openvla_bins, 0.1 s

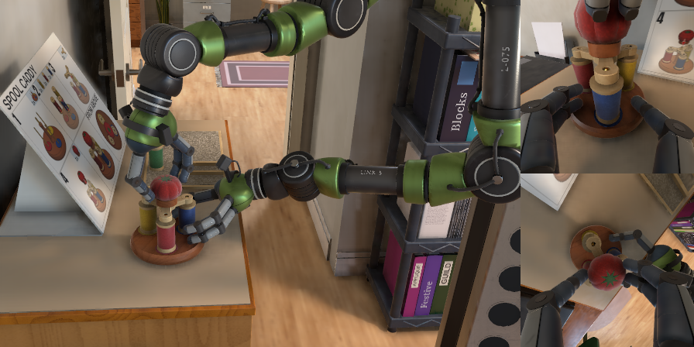R -166 16 1040, 10 78 62, 68 -51 53, 49, tips 0 -35 146, 12 30 145, -12 31 145. L -141 91 1102, -81 49 -32, -51 -33 80, 68, tips 0 43 145, 12 -42 146, -12 -42 147. Base. Camera 1629, 5 -88 -47

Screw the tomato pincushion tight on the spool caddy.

128 124 125 126 124 129 124 128 124 128 128 134 129 128 132 129 128 124 126 128 128 128 137 128 128 128 128 128 128 128 128 128 128 128 128
